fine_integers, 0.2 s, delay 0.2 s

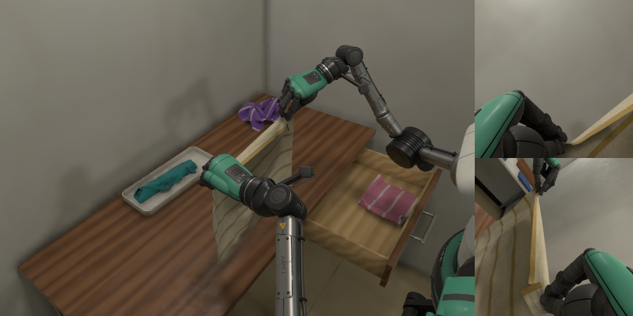R 591 -172 1160, 43 20 -88, 27 90 34, 0, tips 13 45 124, 23 46 124, 6 53 127, -10 43 56, -22 42 51. L 590 163 1172, 64 -11 -76, -75 14 -65, 0, tips 15 -43 125, 23 -51 126, 5 -47 124, -10 -43 56, -22 -42 51. Base. Camera 195 616 1708, 46 -63 -62, -83 -56 -4
59095,-17166,115985,4833,26673,3995,0,1307,4457,12388,2266,4567,12396,601,5295,12655,-1003,4258,5564,-2183,4152,5063,58998,16349,117189,-16616,19835,-7261,0,1496,-4292,12488,2300,-5145,12600,549,-4668,12443,-1004,-4281,5594,-2186,-4192,5112,0,0,0

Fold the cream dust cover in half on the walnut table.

57877,-17074,114817,5236,26283,4178,0,1876,7173,11035,1956,3584,11929,481,3742,11782,-1052,4210,5572,-2143,4152,5063,57885,16368,116209,-16614,19829,-7249,0,1829,-7304,10998,1913,-3402,11867,497,-3543,11663,-996,-4241,5591,-2124,-4108,5166,2,14,3
